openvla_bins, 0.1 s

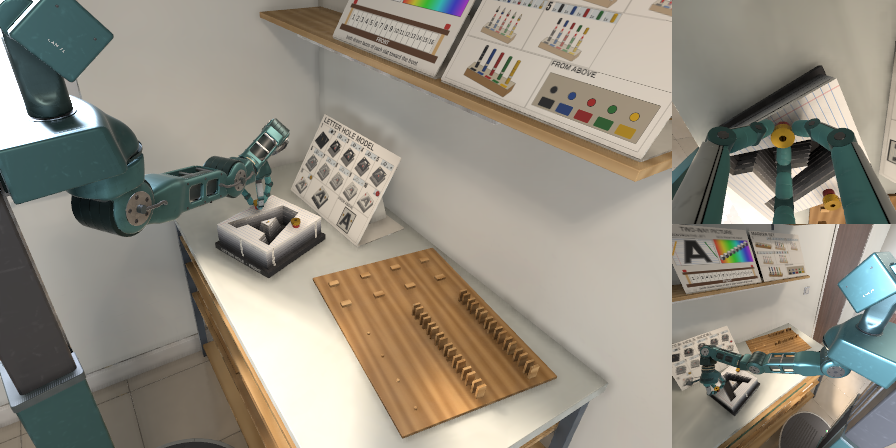R -241 -70 1490, -1 83 55, 98 10 -14, 25, tips 0 -22 153, 17 10 153, -18 10 153. Base. Camera 1713, 1 -83 -55

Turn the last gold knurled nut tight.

128 128 128 128 128 128 11 128 137 122 118 122 119 139 122 118 128 128 128
